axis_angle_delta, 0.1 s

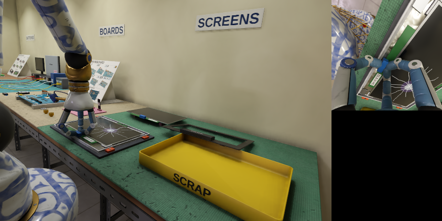R 318 156 3, 0 1 -100, 100 -1 0, 6, tips 0 -20 131, 5 4 132, -6 4 131. Base. Camera 30 -413 247, 78 59 -23, 62 -78 8

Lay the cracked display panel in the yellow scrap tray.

position: 0.0 -0.1 0.8; rotation: -0.74 -0.65 -0.18 0.2; gripper: 0.8; thumb: 0.0 1.7 -1.0; index: -2.0 -1.3 -2.1; middle: 2.0 -1.1 -1.9
base: 0.0 0.0 0.0
